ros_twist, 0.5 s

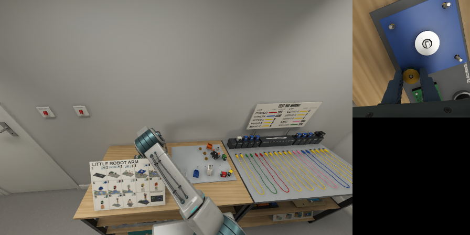R 648 252 69, 0 0 -100, -94 35 0, 25. Base. Camera 11 140 858, 81 -10 -57, -12 -99 0

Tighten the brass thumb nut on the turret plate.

twist: {linear: {x: 0.001, y: -0.001, z: 0.001}, angular: {x: 0.00, y: 0.01, z: -0.04}}
gripper: {position: 0.000}
cmd_vel: {linear: {x: 0.000, y: 0.000}, angular: {z: 0.002}}
